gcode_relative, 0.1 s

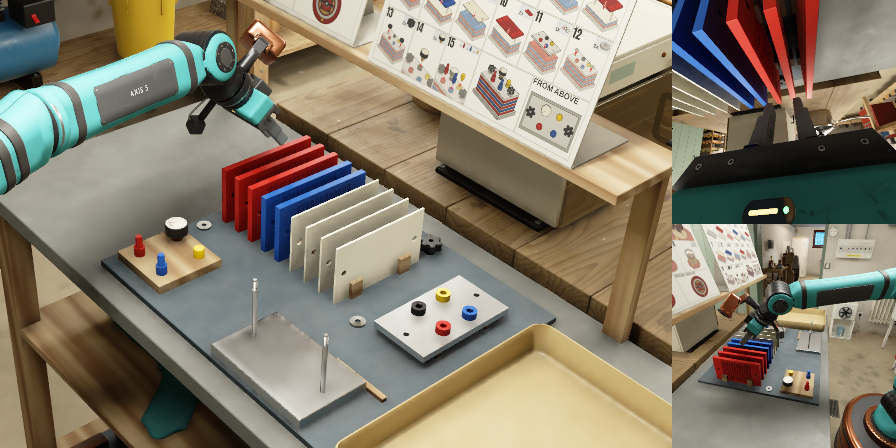R 806 134 191, 61 -8 -79, 8 100 -4, 26. Base. Camera -331 -1087 1146, 60 56 -56, 71 -71 5

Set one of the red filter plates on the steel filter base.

G91 G1 X3.3 Y8.3 Z-9.4 A0.5 B-0.4 C0.3 S25.9
